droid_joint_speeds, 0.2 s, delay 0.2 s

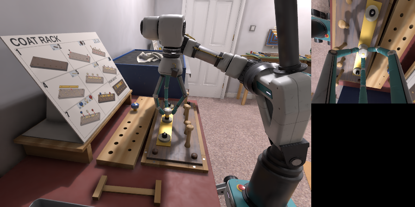R joints 128 21 -83 100 -73 100 -82, 507 36 70, 0 0 -100, 96 -29 0, 31, tips 0 -22 200, 20 11 200, -18 11 200. Torso joints 102. Base. Camera 485 605 362, 11 -90 -42, -99 -13 3

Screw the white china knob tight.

[0.13, 0.03, -0.18, -0.01, 0.13, -0.14, 1.71, 0.92, 0.000, 0.070, -0.024, -0.086, -0.045, -0.039, 0.080, -0.050, -0.038, 0.000, 0.000, 0.000, 0.00]
